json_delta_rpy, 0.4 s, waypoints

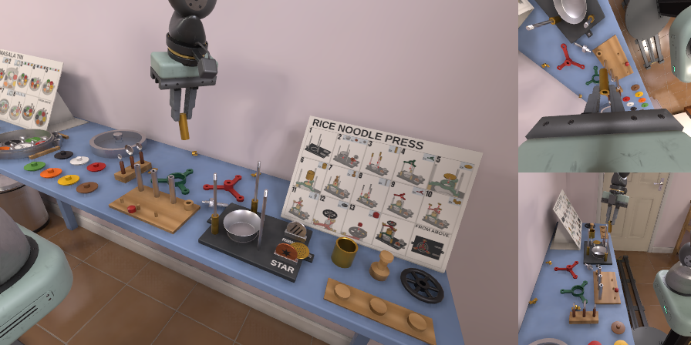R 382 -167 303, 14 27 -95, -90 44 0, 17. Base. Camera -41 -518 490, 80 31 -51, 41 -91 9

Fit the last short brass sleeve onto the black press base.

{"arm": {"position": {"x": -4.7, "y": -112.0, "z": 0.6}, "rotation": {"roll": 2.3, "pitch": -3.0, "yaw": -25.6}, "grip": 0.00}}
